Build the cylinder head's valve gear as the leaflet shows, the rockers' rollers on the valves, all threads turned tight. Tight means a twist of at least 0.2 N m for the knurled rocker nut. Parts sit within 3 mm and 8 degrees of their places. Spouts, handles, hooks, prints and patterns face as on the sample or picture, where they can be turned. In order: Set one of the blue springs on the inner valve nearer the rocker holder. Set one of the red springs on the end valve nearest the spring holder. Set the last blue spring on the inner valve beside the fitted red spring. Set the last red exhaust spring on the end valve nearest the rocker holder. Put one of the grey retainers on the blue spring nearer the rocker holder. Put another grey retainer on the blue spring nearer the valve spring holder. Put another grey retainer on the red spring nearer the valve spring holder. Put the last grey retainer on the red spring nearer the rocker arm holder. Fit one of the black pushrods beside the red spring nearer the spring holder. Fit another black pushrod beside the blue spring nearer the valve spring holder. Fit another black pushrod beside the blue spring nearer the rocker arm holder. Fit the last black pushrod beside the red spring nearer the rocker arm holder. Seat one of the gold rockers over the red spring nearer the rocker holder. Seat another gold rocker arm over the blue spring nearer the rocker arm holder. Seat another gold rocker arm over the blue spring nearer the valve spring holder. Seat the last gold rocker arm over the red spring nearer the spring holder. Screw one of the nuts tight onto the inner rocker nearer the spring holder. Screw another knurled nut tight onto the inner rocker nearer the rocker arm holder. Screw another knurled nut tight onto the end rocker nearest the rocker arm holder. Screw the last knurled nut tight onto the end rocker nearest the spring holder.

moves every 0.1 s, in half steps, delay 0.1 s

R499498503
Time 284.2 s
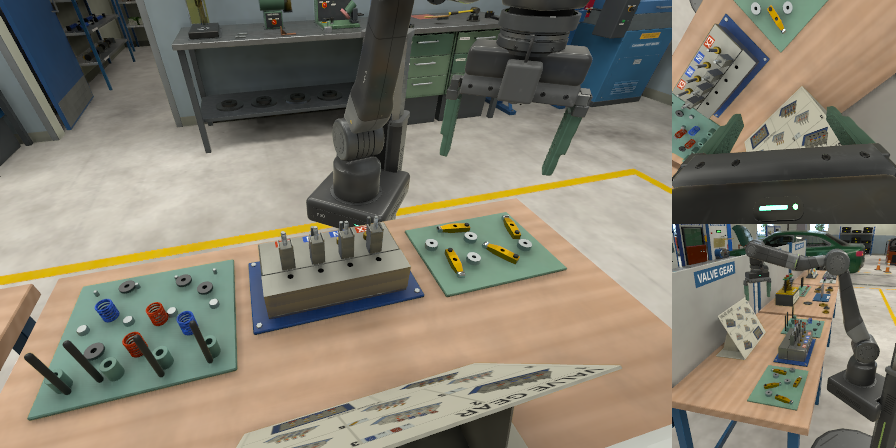C539 R552553346500600500590500457110e534505436

B503496500
B511487500
B521474500
B530464499
B534459499
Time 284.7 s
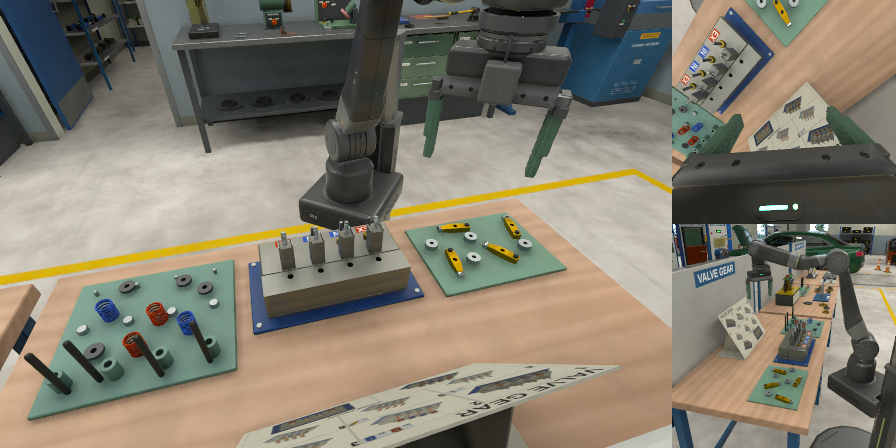C539 R543553344500600500590500457110e527505434

B534460500
B529466500
B520476500
B509488500
hold
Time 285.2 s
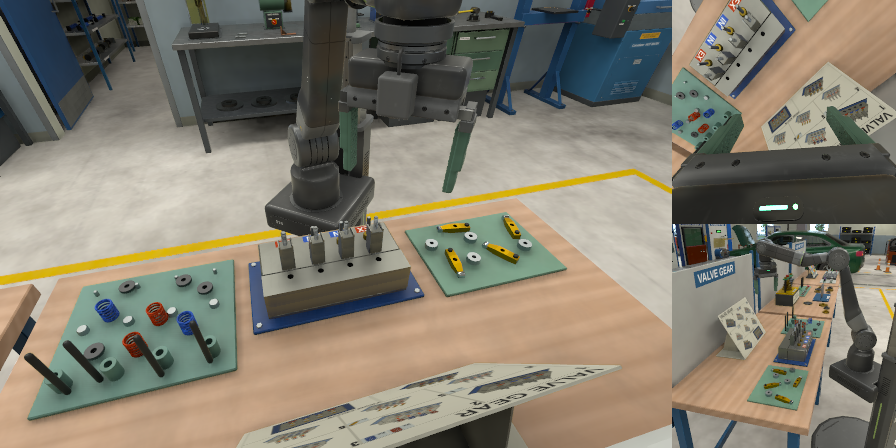C539 R520553337500600500590500457110e503505428

hold
hold
hold
hold
hold
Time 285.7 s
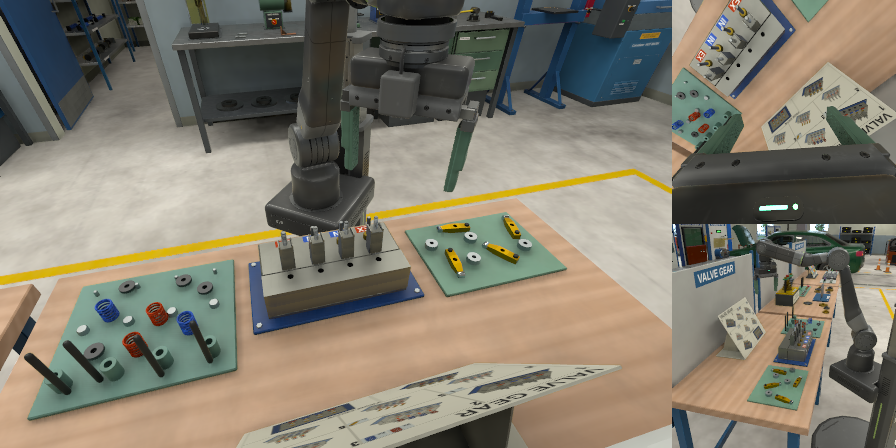C539 R521553338500600500590500457110e502505428

hold
R478516504500496500460
R452534507500492500460
R425554509500490500460
R411566509500486500500
R405572509500484500460
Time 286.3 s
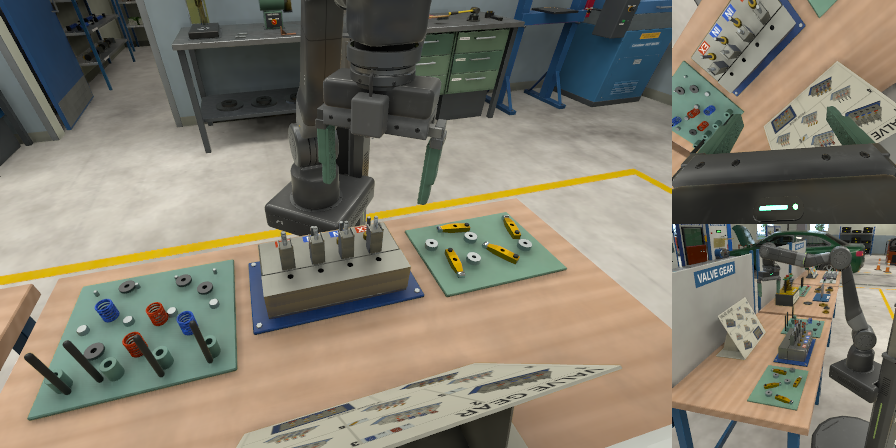C539 R512560338500600500592500461102e499503430

R403574510500484500461
R403574510498486501500
R403572510498486501500
R403572510500484500500
R403572510500484500500
